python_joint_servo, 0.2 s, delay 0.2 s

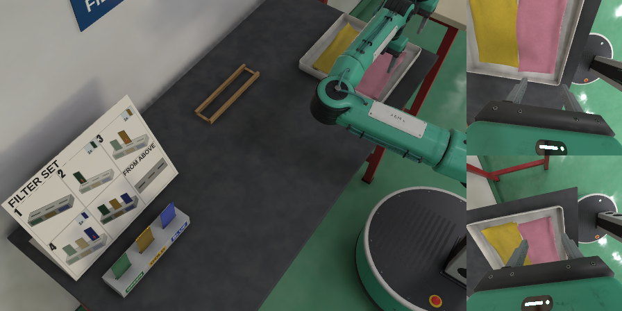R joints 100 59 -88 123 -81 96 -25, 474 -262 144, 1 0 -100, -100 2 -1, 70. L joints 96 14 -85 105 98 -95 1, 474 -42 143, 0 0 -100, -100 1 0, 70. Torso joints 563. Base. Camera 188 1120 1267, 33 -45 -83, -81 -59 0
right.servo_j([1.744, 1.032, -1.538, 2.139, -1.408, 1.669, -0.433])
right.gripper.move(0.070)
left.servo_j([1.680, 0.244, -1.478, 1.831, 1.702, -1.662, 0.014])
left.gripper.move(0.070)
torso.move(0.563)
base.move(0.000, 0.000, 0.000)

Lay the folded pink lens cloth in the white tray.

right.servo_j([1.778, 0.998, -1.508, 2.063, -1.368, 1.721, -0.467])
left.servo_j([1.713, 0.235, -1.446, 1.760, 1.735, -1.703, -0.040])
